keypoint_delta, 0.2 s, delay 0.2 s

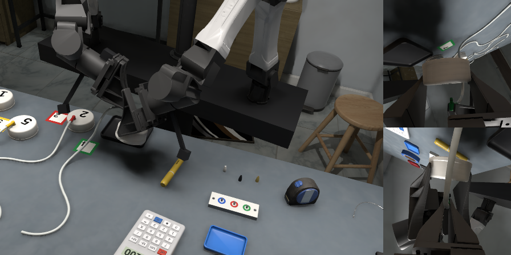R -90 516 684, 89 41 -23, 10 31 95, 8. L -80 567 667, -79 57 24, -47 -31 -83, 72. Camera 669, 7 63 77, 99 -12 0

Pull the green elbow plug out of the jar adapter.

R510468493508484508506484493 L507514504510517504505504497
